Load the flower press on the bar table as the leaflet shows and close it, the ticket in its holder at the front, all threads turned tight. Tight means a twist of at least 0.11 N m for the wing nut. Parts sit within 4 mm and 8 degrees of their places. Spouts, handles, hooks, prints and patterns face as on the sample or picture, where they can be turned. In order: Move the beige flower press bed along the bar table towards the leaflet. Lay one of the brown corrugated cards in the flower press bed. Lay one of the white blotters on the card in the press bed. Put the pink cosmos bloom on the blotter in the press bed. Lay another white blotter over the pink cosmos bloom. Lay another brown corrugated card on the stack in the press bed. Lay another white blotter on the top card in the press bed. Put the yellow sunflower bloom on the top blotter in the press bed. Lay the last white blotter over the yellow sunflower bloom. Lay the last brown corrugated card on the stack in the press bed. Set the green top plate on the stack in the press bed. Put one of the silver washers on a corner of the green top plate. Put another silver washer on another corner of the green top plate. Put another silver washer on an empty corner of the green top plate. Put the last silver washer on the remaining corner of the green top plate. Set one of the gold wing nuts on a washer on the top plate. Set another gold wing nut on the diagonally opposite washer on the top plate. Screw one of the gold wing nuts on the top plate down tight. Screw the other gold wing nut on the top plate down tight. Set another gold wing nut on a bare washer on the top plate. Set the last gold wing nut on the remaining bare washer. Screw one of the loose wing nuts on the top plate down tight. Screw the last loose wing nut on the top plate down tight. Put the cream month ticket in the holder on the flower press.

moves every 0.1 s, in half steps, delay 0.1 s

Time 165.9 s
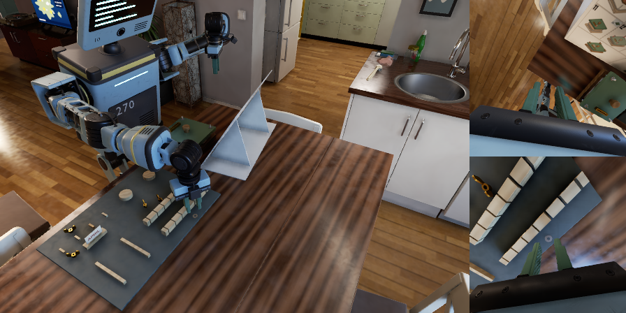C539 R467685414500600500589500546025e398631447 L479644587500600499486499401029e480625654

hold
hold
L499500502
hold
L500500500
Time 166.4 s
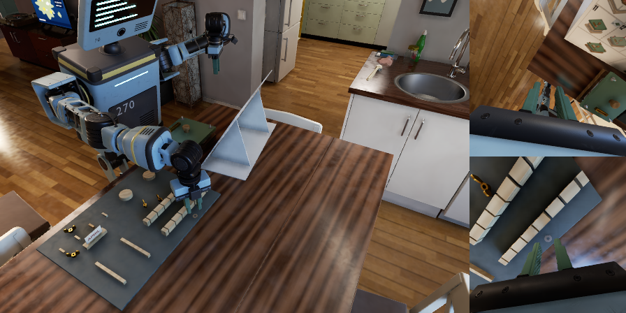C539 R468685413500600500589500546025e398631447 L480644586500600499486499401029e480625654

R502510501
R500520500
R500528500
R501532498
R500528500
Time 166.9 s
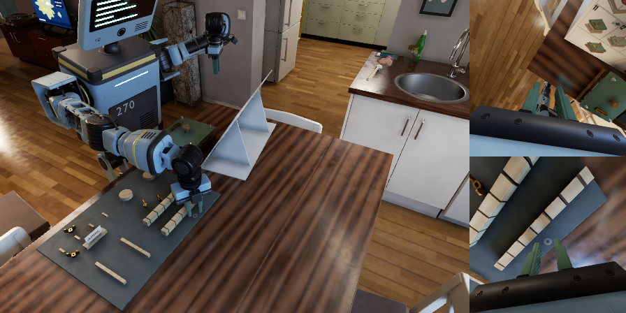C539 R468690413500600500589500546025e398633447 L480644586500600499486499401029e480625654

R500516500
R500506500
R500506500 L500500500
hold
R500504500
